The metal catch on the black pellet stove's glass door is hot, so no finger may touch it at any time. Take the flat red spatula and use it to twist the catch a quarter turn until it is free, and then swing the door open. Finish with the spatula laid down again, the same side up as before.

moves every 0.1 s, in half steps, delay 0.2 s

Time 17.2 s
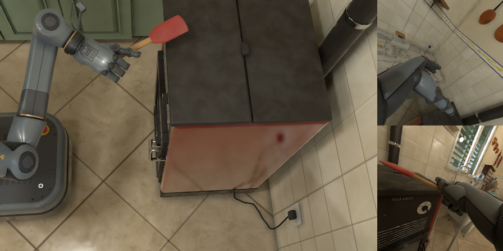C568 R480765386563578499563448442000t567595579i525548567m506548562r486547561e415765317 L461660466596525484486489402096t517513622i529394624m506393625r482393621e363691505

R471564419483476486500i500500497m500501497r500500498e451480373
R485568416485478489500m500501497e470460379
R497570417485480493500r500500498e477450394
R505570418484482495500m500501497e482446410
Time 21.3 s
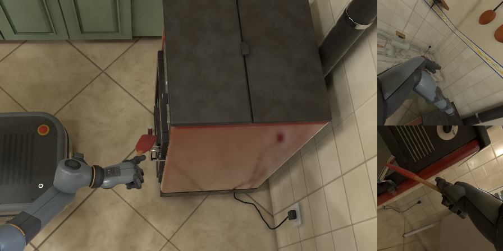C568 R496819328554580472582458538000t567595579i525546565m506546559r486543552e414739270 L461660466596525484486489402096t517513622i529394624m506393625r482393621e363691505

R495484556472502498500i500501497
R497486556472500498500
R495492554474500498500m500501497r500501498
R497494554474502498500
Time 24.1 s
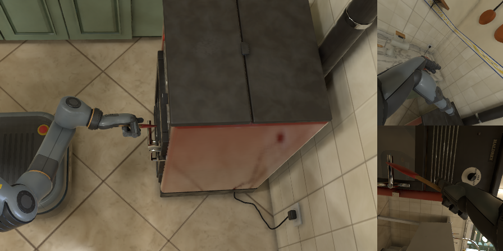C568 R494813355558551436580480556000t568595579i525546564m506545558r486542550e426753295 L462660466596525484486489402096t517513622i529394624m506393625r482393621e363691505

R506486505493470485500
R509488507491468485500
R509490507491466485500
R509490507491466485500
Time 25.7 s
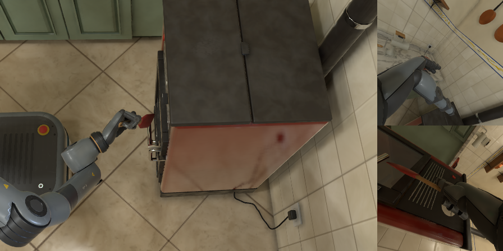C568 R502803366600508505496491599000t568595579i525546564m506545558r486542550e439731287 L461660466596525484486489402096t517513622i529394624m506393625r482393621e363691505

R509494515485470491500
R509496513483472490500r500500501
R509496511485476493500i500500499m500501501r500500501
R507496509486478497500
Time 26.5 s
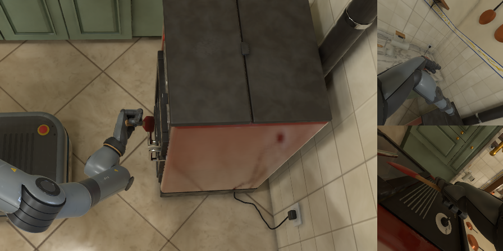C568 R505801372591502541459515590000t568595579i525546565m506546560r486542552e448719293 L461660466596525484486489402096t517513622i529394624m506393625r482393621e363691505

hold
hold
hold
R506500499498498500500
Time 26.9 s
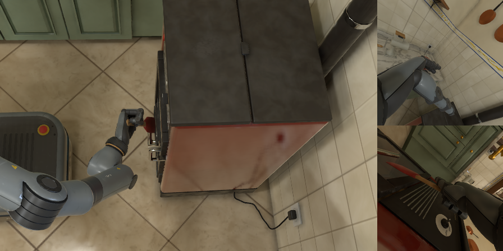C568 R506801372591502542459516590000t568595579i525545564m506546558r486542550e448719293 L461660466596525484486489402096t517513622i529394624m506393625r482393621e363691505

R512504497
R510518501498500500500
R505534508
R505542512
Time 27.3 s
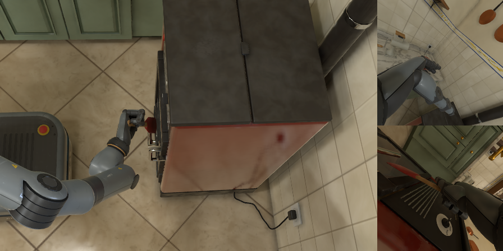C568 R507802372591503542458517589000t568595579i525545564m506546558r486542550e448720294 L461660466596525484486489402096t517513622i529394624m506393625r482393621e363691505

R507546515i500500499m500501500r500500501
R507548515
R507548515
R507546513i500501499m500501500r500501501
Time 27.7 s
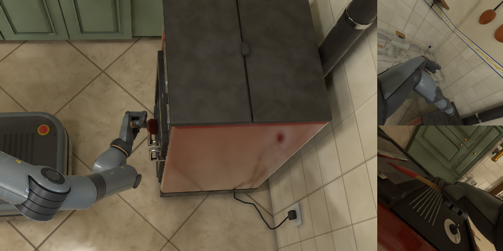C568 R509812375591503542458517589000t568595579i525545564m506546559r486542551e447729301 L461660466596525484486489402096t517513622i529394624m506393625r482393621e363691505

R507544511
R509540511
R507532509i500500499r500501501
R497518506500504498500
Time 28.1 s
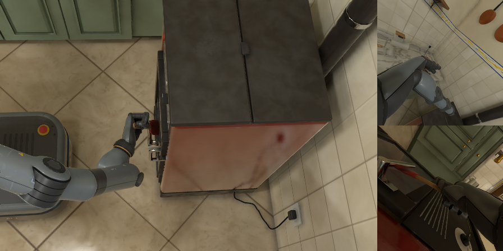C568 R511822378590503542458517589000t568595579i525546565m506546560r486542551e445738310 L461660466596525484486489402096t517513622i529394624m506393625r482393621e363691505

R486506501500506496500m500501500
R476502500501508494500i500500496m500501496r500501497
R470500499501510494500i500500499m500501500r500500501
R455500504500514498500e492504473
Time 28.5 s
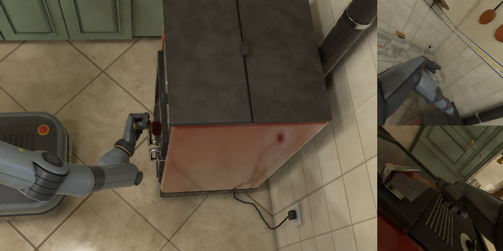C568 R510824378592500540461518590000t568595579i525546566m506546560r486543552e442741310 L461660466596525484486489402096t517513622i529394624m506393625r482393621e363691505

R437500507500516500500r500501501
R431494510498518504500
R439488513497516508500i500501495m500501495r500501495
R442482519497508516500i500501499m500501500r500501501
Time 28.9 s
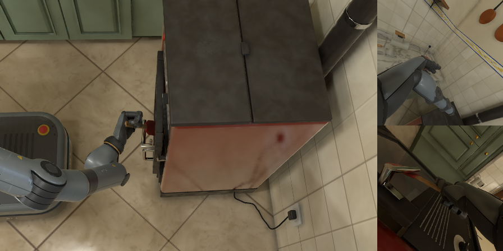C568 R501824379595499530471519594000t568595579i525545566m506546560r486543553e440742303 L461660466596525484486489402096t517513622i529394624m506393625r482393621e363691505

R444478523498504522500m500501500r500501500
R448478526500502522500i500501499m500501500
R452482522502504518500i500500495m500501495r500501495
R460488519503508512500
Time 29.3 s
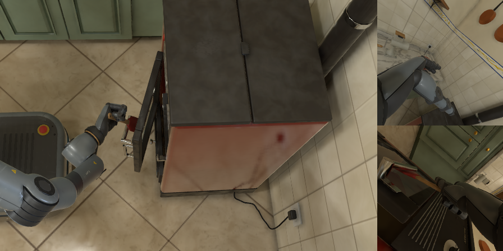C568 R487821384596514524474517595000t568595579i525546566m506546560r486543553e439739295 L462660466596525484486489402096t517513622i529394624m506393625r482393621e363691505

R467490515501510506500m500501496
R475476506502508502500r500501497
R484456497
R489440491e505468468
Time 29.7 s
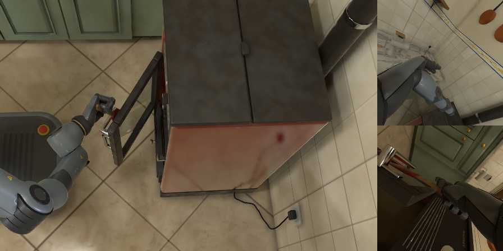C568 R479817387596519518479514597000t567595579i525545563m506546558r486542550e435741292 L461660466596525484486489402096t517513622i529394624m506393625r482393621e363691505

R491426491e507460466
R491418493e503456462
R488410495e499456462
R490404495e499452464
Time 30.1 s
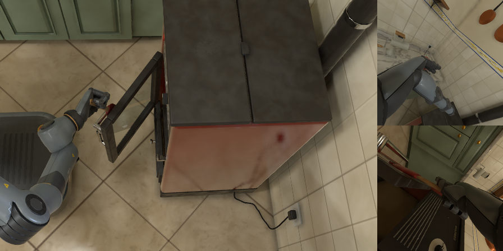C568 R477805385596520518479514597000t567596579i525545563m506545558r486542550e436733285 L461660466596525484486489402096t517513622i529394624m506393625r482393621e363691505

R490402497e499450466
R492404497e499450470
R492412499e498456476
R496444500
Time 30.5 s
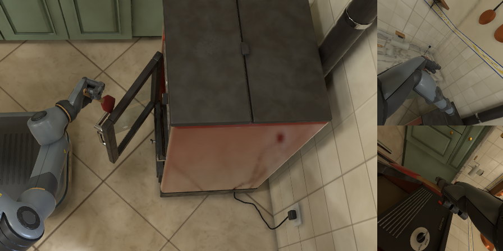C568 R475782384596520518479514597000t567596579i525545563m506545558r486542550e436723277 L461660466596525484486489402096t517513622i529394624m506393625r482393621e363691505

R500480500500500498500
hold
hold
R513476493505496492500
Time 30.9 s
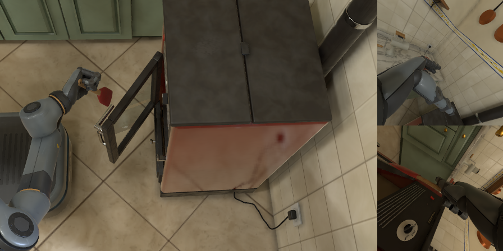C568 R474775384597519518479514597000t567596579i525545563m506545558r486542550e436719275 L461660466596525484486489402096t517513622i529394624m506393625r482393621e363691505

R529454485508492483500
R548464474508492481500
R559490467508492483500e495474488
R561518465508492483500e506484501
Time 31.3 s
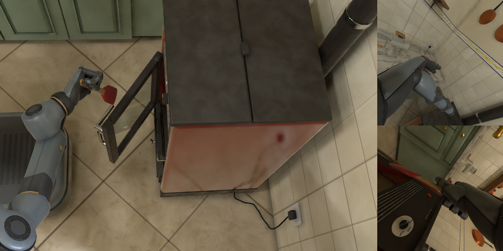C568 R478768382597511522477513596000t567596579i525545563m506545558r486542550e434715272 L461660466596525484486489402096t517513622i529394624m506393625r482393621e363691505

R559536467507492485500e509500509
R548548474505494486500e513514515
R538554477505494490500
R530558483505496494500
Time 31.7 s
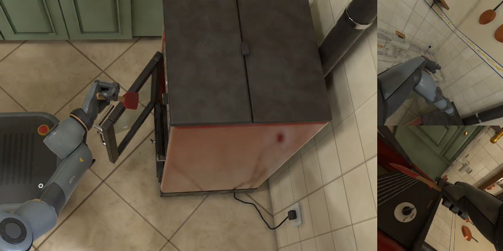C568 R491772375596498527473511596000t567596579i525545563m506545558r486542550e436714274 L461660466596525484486489402096t517513622i529394624m506393625r482393621e363691505

R523560486502498496500
R515562491
R508562495
R504556496i500501500m500501500r500500501
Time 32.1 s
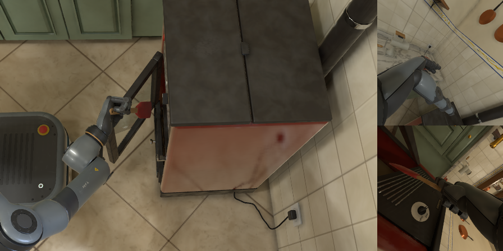C568 R498787372595492530470510595000t567596579i525545563m506545558r486542550e438721279 L461660466596525484486489402096t517513622i529394624m506393625r482393621e363691505

R500548498i500500498m500501498r500501498
R486528505i500501500m500501501r500500501
R469510509i500500498m500501499r500501500
R461498513500502502500i500500497m500501497r500501498
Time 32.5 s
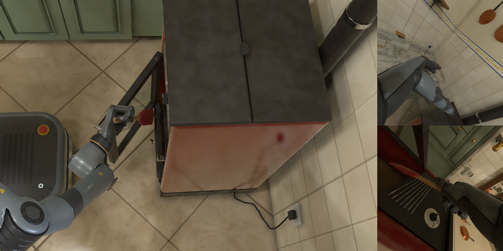C568 R498796371595492530471510595000t567595579i525545564m506545558r486542551e438728283 L461660466596525484486489402096t517513622i529394624m506393625r482393621e363691505

R459498514502506502500m500501497
R456500516506508503500i500501499m500501500r500501501
R454500518508510505500i500501499m500501500r500501501
R452500524507512507500e482528502
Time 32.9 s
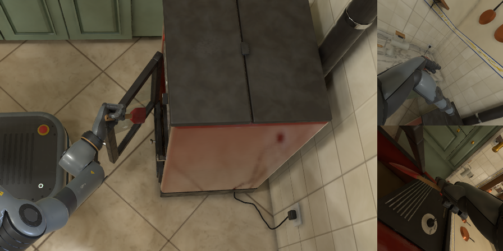C568 R489797374596493528473509596000t568595579i525545563m506545558r486542550e435731281 L461660466596525484486489402096t517513622i529394624m506393625r482393621e363691505

R449500528507512507500i500501499m500501500r500501501
R447502533509514507500i500500496m500501496r500501496
R444502539511514509500
R442502547513516511500
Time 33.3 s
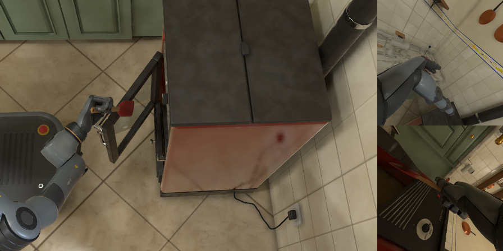C568 R478797380598496517483501599000t568595579i525545565m506546559r486542552e430739282 L461660466596525484486489402096t517513622i529394624m506393625r482393621e363691505

R445504553515516511500
R451504556515518511500
R457506556515520511500i500501497
R465506555515520511500e469556559
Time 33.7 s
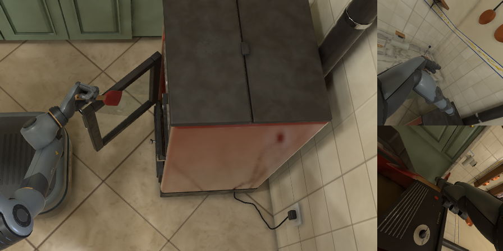C568 R468798389600502506494492600000t568595579i525544563m506545558r486542550e423751289 L461660466596525484486489402096t517513622i529394624m506393625r482393621e363691505

R471506552513520509500e473546560
R478504546511516509500
R482504543511514509500
R487506537511512507500
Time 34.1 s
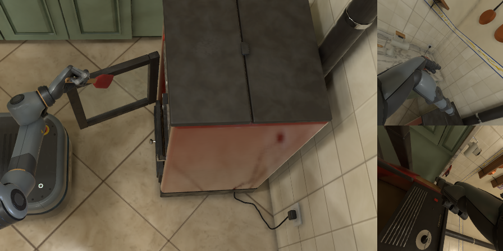C568 R460800400599509492510483598000t568595579i525544563m506545558r486542550e416762302 L461660466596525484486489402096t517513622i529394624m506393625r482393621e363691505

R489502529508510505500
R495482510504506502500i500501500m500501500r500500501
R499464492502502502500
R502450482
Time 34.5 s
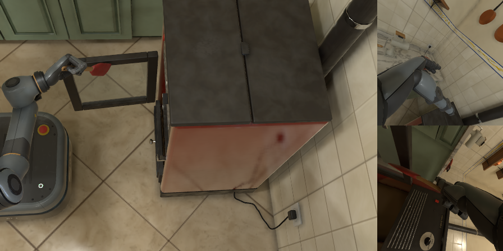C568 R458800407598514484519477595000t568595579i525544563m506545558r486541550e412766309 L461660466596525484486489402096t517513622i529394624m506393625r482393621e363691505

R502444478m500501500r500501501
R502436478i500501499
R502436478e511484469
R501458486i500501495m500501496r500501498
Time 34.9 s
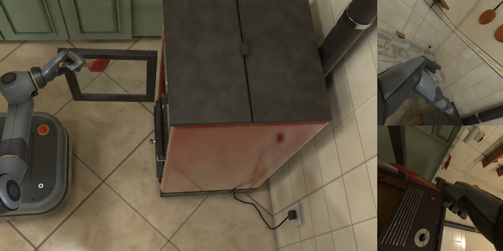C568 R458790403598515484519477595000t568595579i525545564m506545559r486542552e413764302 L461660466596525484486489402096t517513622i529394624m506393625r482393621e363691505

Rr500501496
R500498500
hold
R500496502i500501497
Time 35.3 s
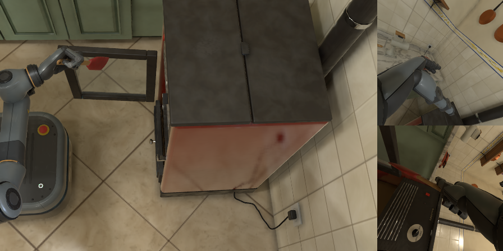C568 R458783401598515484519477595000t568595579i525545563m506545558r486542551e414762299 L461660466596525484486489402096t517513622i529394624m506393625r482393621e363691505

R499478514
R498458526502502500500
R499450530508506503500
R500448528518510506500
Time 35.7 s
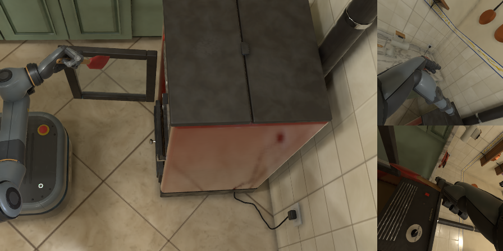C568 R458780403598515484519477595000t568595579i525544562m506545558r486542550e414763302 L461660466596525484486489402096t517513622i529394624m506393625r482393621e363691505

R500450524525514508500
R502454520529516511500
R505458514529518511500e488514547
R505460512529520509500
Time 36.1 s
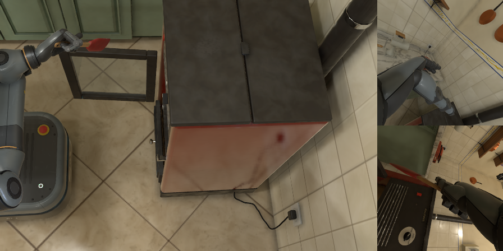C568 R458768409594524478530463588000t567595579i525544562m506545558r486542550e411767310 L461660466596525484486489402096t517513622i529394624m506393625r482393621e363691505

R507462509531522509500
R510464505531522511500
R512464501529522509500
R514466497529522509500
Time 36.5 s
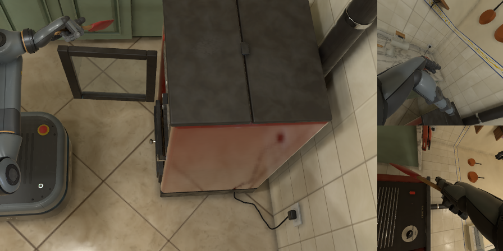C568 R459761411589535471544449574000t567595579i525544562m506545558r486542550e408769320 L461660466596525484486489402096t517513622i529394624m506393625r482393621e363691505

R517470493529522509500
R519472492529522509500
R521474488527522508500
R524476482527524508500
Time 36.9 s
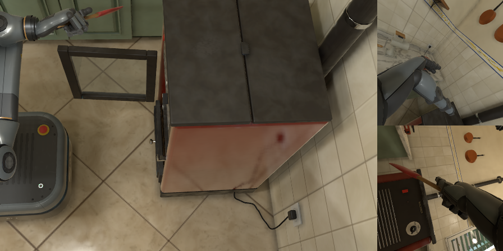C568 R463754410580550466560438550000t567595579i525544562m506545558r486542550e404770329 L461660466596525484486489402096t517513622i529394624m506393625r482393621e363691505

R526480478528524506500e506494527
R526482476528524506500e529486517
R529484472528524506500e543482510
R533486469528526506500e543482508
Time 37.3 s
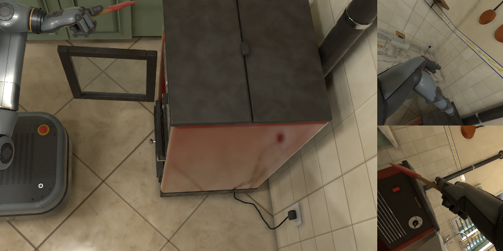C568 R468750405570561464571434525000t567595579i525544562m506545558r486542550e406769334 L461660466596525484486489402096t517513622i529394624m506393625r482393621e363691505

R533490467528526504500e532486505
R535492463528526504500e518490504
R538498457526526502500e514494499
R540500453526528502500e512496497
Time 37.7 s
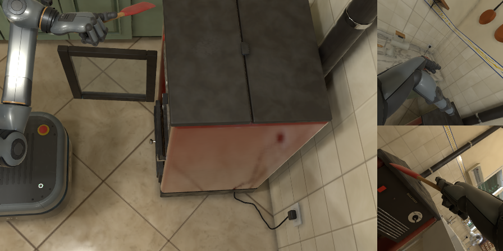C568 R475748398561572465575434496000t567595579i525544562m506545558r486542550e412766335 L461660466596525484486489402096t517513622i529394624m506393625r482393621e363691505

R542504452526528500500
R543508450526528500500i500501500m500501500r500500501
R543514446526528498500
R543516446524526496500
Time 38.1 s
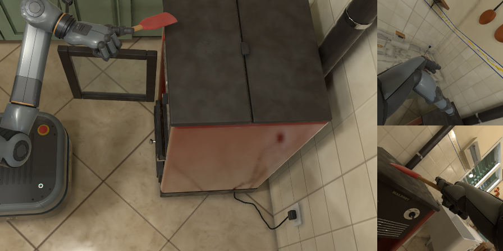C568 R483749389554578468573438472000t567595579i525544562m506545558r486542550e413766335 L461660466596525484486489402096t517513622i529394624m506393625r482393621e363691505

R541522447523526494500i500501500m500501501r500500501
R539526447523524492500
R536528453521522490500i500500498m500501499r500501500
R532528457519520490500i500500495m500501496r500501497
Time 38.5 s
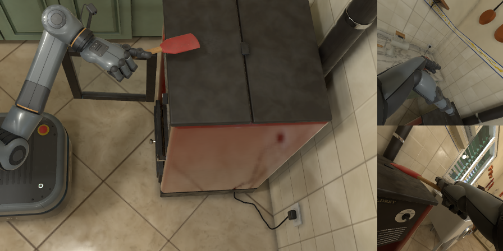C568 R492753378550582473563444447000t568595579i525545564m506545559r486542552e412767334 L461660466596525484486489402096t517513622i529394624m506393625r482393621e363691505

R525530462517516491500e498504482
R521532466513512493500r500501497e504502472
R517532471e502502472
R512532475
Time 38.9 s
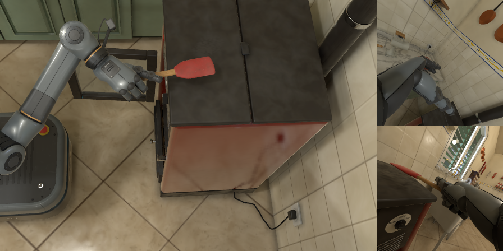C568 R499760368552582478551449431000t567595579i525544562m506545558r486542550e411768330 L461660466596525484486489402096t517513622i529394624m506393625r482393621e363691505

R508532481
R503530484500500498500
R501526490
R500520498
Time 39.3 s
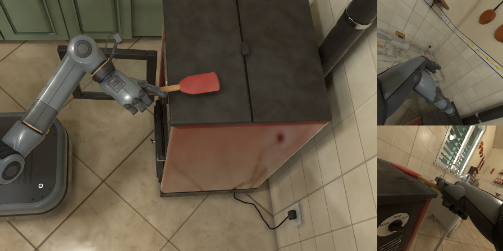C568 R501767363553582478550449430000t567595579i525544562m506545558r486541550e409769325 L461660466596525484486489402096t517513622i529394624m506393625r482393621e363691505

R500518500
R498516500
R498512500
R500510500
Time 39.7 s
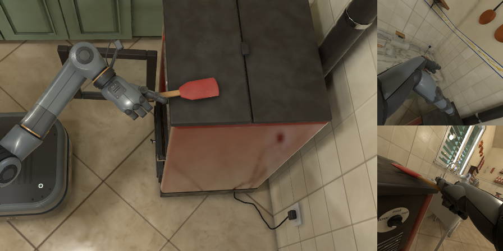C568 R501772363553582478550449430000t567595579i525544562m506545558r486541550e408769325 L461660466596525484486489402096t517513622i529394624m506393625r482393621e363691505

hold
R500504500
Ri500501500m500501500r500501501
R500502500i500501499
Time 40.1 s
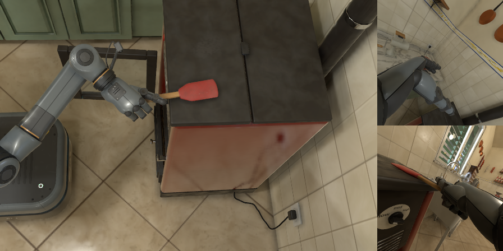C568 R501773363554581478550448430000t567595579i525544562m506545558r486541550e407769324 L461660466596525484486489402096t517513622i529394624m506393625r482393621e363691505

Ri500501500r500500501
Ri500501510m500499511r500498511
Ri501515531m500511536r500507535
Ri502530536m500535550r498534552
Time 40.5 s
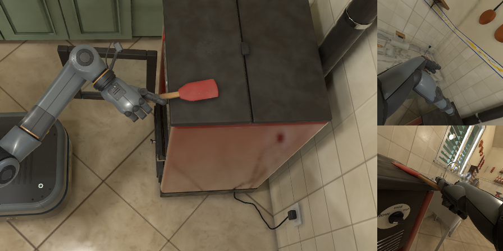C568 R501773363553582478550448430000t568595579i525545564m506545559r486542552e407769324 L461660466596525484486489402096t517513622i529394624m506393625r482393621e363691505

Ri502531529r497538542
Ri502522513
Ri501512505m500513504r499514504
Ri501507502m500508501r500505501
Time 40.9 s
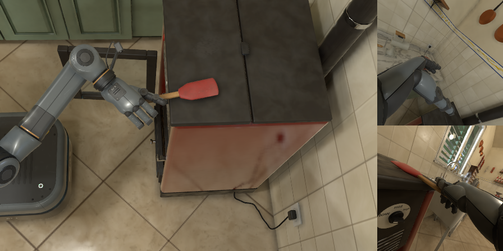C568 R501773363553582478550448430000t567595579i526572602m506574609r485570604e407769324 L461660466596525484486489402096t517513622i529394624m506393625r482393621e363691505

hold
hold
hold
hold
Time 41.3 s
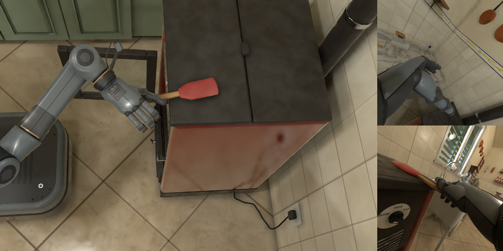C568 R501773363553582478550448430000t567595579i527581605m506585610r484578605e407769325 L461660466596525484486489402096t517513622i529394624m506393625r482393621e363691505

R500496500
R500484500
R498470500
R496456498
R492446497
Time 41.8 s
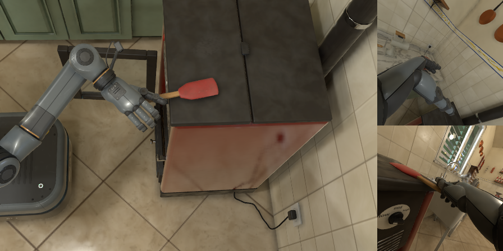C568 R501771363553582478550449430000t567595579i527581605m506585610r484578605e408769325 L461660466596525484486489402096t517513622i529394624m506393625r482393621e363691505

R482436498
R472432498e514494503
R462434497
R452442496
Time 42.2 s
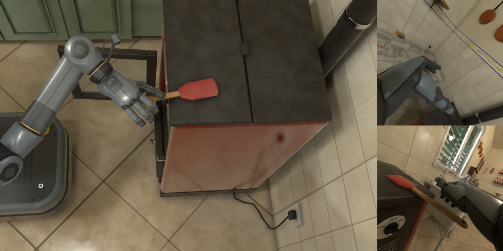C568 R498758363553582478550449430000t567595579i527581605m506585610r484578605e410768326 L461660466596525484486489402096t517513622i529394624m506393625r482393621e363691505

R450454496
R456464494
R474480498
R490494499
